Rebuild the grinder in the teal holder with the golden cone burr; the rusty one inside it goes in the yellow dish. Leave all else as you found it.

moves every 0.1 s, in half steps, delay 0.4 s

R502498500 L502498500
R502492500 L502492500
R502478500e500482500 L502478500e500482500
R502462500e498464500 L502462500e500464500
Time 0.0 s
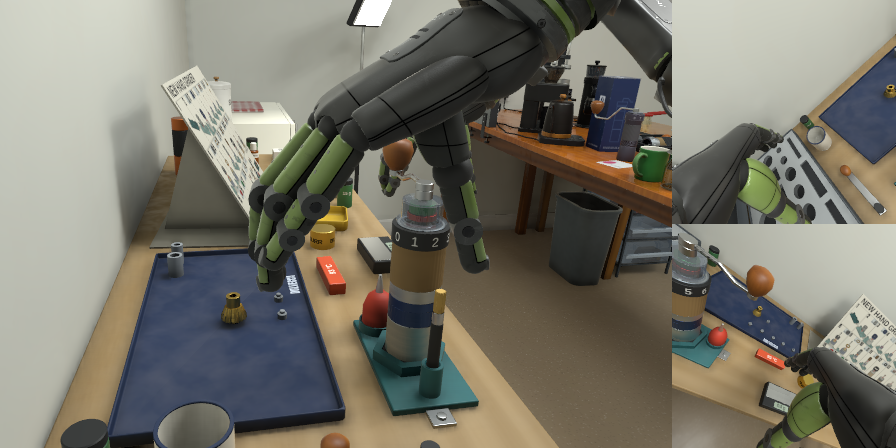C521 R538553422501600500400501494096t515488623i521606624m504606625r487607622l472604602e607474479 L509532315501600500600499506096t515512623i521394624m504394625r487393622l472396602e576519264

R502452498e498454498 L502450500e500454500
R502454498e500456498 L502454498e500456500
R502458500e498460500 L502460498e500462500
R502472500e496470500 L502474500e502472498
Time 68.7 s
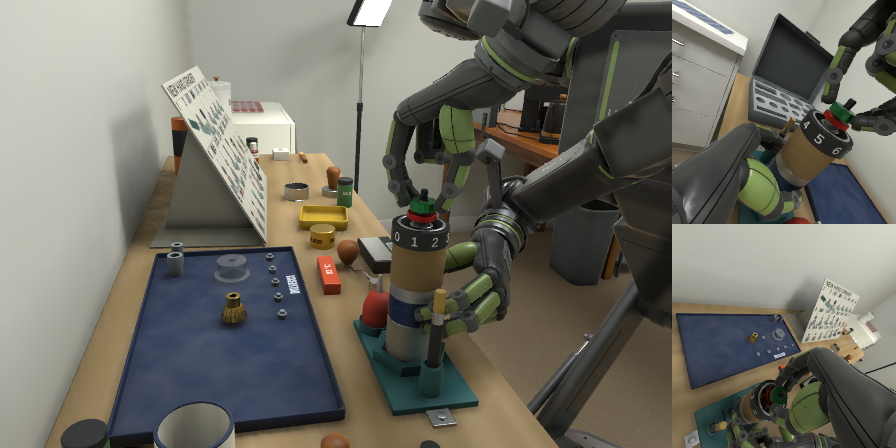C521 R526540369500600499425500566022t515528624i524565625m507565625r490540566l478539559e543490429 L526570370411538474472500596047t516484624i525423626m506422625r490458556l478458551e583510353

R502498502500490500500r500500497l501500497
R502496502500450500500t501510498i499494499m500493498r500500497
R502496502500410500500i499494498r500500497l500500498e456474561
R502498502500394500500r500500497l500500498
R502498502500392500500t500510497r500500497l500501498
R502498500500390500500e452494587
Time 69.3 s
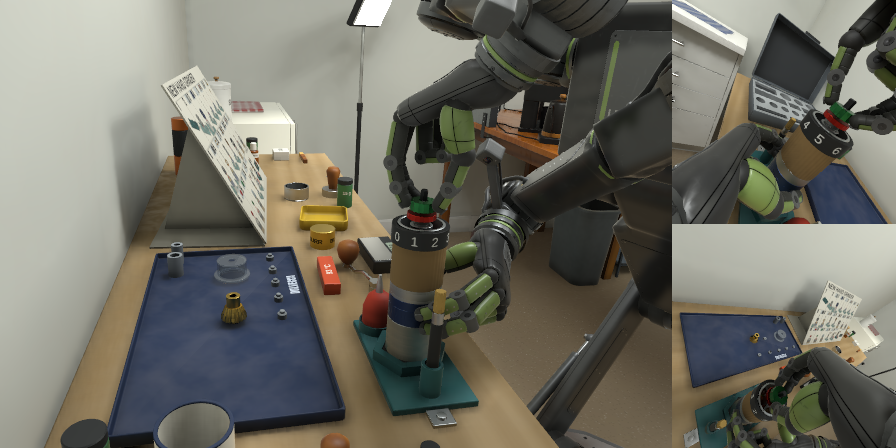C521 R526540369500600500411500545019t516530624i524564626m506564625r490540561l479540556e540489432 L526570370411538474472500596047t516485624i525423626m506422625r490458556l478458551e583510353

R502498502500390500500t500511497m500494498r500501498l500501498
R504498502500392500500
R504498502500394500500
R504498502500398500500i499495499r499501499l500501499e478522560
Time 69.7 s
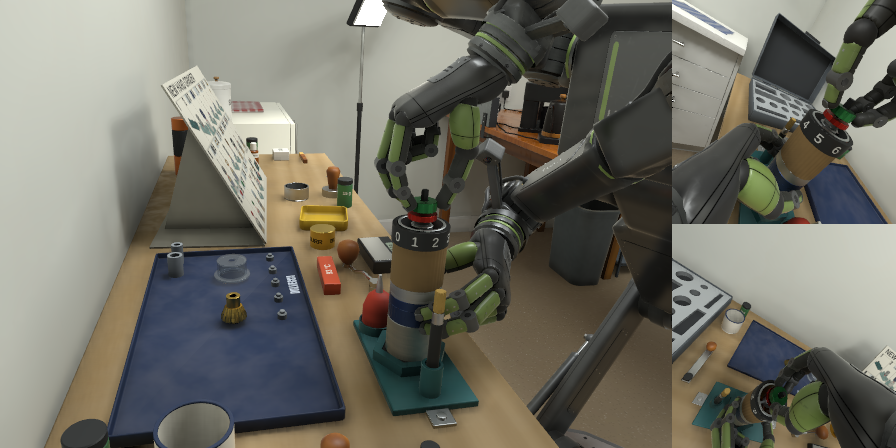C521 R526540369500600500403500476019t515529624i524564625m506563625r490540559l479540553e530485450 L526570370411538474472500596047t516484624i525422626m506422625r490458556l478458551e584510353

R504498502500404502500
R502498502500410502500t500512496i499494498m500493497r500501499l500501499
R502500500500414500500t500514496i499493498r500501499
R502500500500414500500e497536488
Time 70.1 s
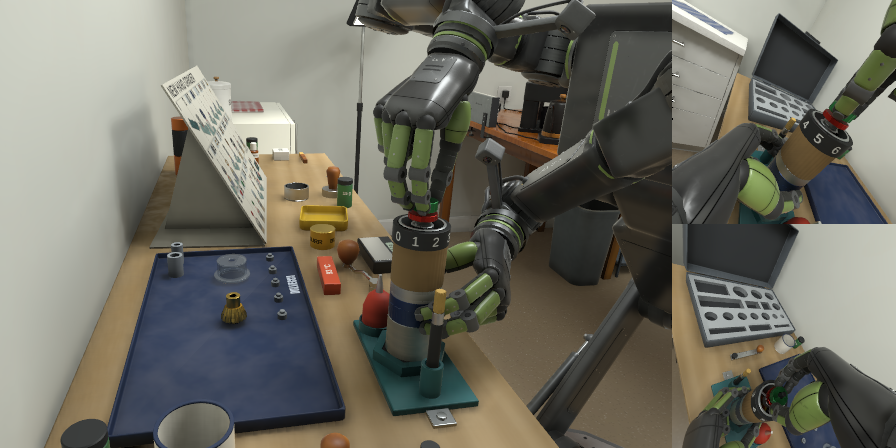C521 R526540370501600500448500414020t515529624i524564625m506563626r490541557l478541552e523490466 L526570370412538474472500596047t516484624i525422626m506422625r490458556l478458551e584510353

R502500502500414500500t501516495i499493498m500492497 Lt500470492i497517496m500516495
R504500502500414500500r500501500
R504500502502410500500e514524436
R502500502502400502500
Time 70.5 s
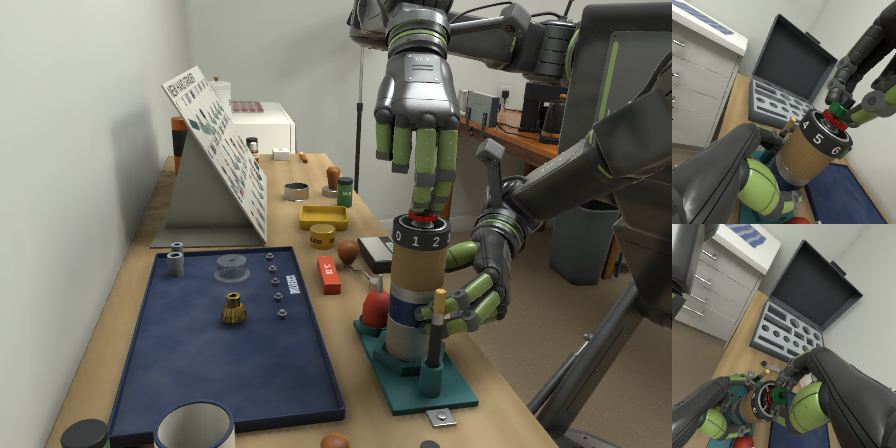C521 R526539370500600500510500401019t514529624i524563625m506563625r490542556l478542551e521497469 L526570370412538474472500596047t516484624i525422626m506422625r490458556l478458551e584510353

R502500502500398502500
R504500502500410500500
R504500504502420502500
R502500504502442502500
